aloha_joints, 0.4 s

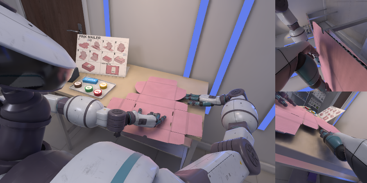R joints 92 32 -39 39 103 -82 -85, 919 -327 756, 6 29 -96, 23 93 29, 35, tips 73 128 91, 38 177 120, 6 189 127. L joints 88 36 -86 124 -11 -52 -3, 688 -88 827, 94 3 -33, -3 100 0, 85, tips 22 13 152, 21 -129 153, 8 -55 93. Torso joints 353. Base. Camera 43 -249 1445, 76 30 -58, 39 -92 4
[1.543, 0.620, -1.502, 2.159, -0.190, -0.911, -0.052, 0.71, 0.022, 0.013, 0.152, 0.021, -0.129, 0.153, 0.008, -0.055, 0.093, 1.610, 0.555, -0.687, 0.679, 1.793, -1.426, -1.484, 0.29, 0.073, 0.128, 0.091, 0.038, 0.177, 0.120, 0.006, 0.189, 0.127, 0.353, 0.000, 0.000, 0.000]

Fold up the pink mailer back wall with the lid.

[1.512, 0.616, -1.501, 2.124, -0.226, -0.876, -0.042, 0.71, 0.022, 0.013, 0.152, 0.022, -0.130, 0.153, 0.008, -0.054, 0.092, 1.612, 0.553, -0.687, 0.673, 1.793, -1.428, -1.488, 0.29, 0.073, 0.128, 0.091, 0.038, 0.177, 0.120, 0.006, 0.190, 0.126, 0.353, 0.000, 0.000, 0.000]
